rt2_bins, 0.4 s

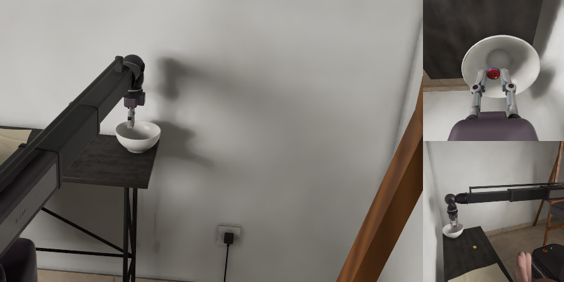R 204 995 97, 0 0 -100, 0 100 0, 21. Camera 495 -982 1049, -1 89 -45, 100 5 7

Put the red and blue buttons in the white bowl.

0 142 137 128 128 128 128 199
